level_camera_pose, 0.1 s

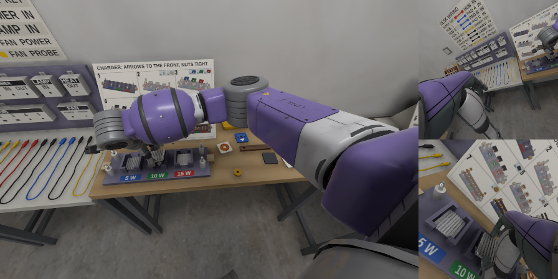R -182 447 314, 23 97 -12, -9 14 99, 28, tips 16 18 107, 16 77 108, 6 45 63, -10 43 56. L -389 125 -133, 0 100 0, 53 0 -85, 96, tips 15 12 123, 21 -106 124, 4 -106 125, -13 -107 122. Base. Head -32 49. Camera 502, 0 75 66, 100 0 0
R455612329523597488491514599028t500500500i500500500m500500500r500500500 L403531217500600500553500415096t500500500i500500500m500500500r500500500 B500500500 E500500

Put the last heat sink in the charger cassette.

R455612329520597488490514599013t500512496i502486496 E501499
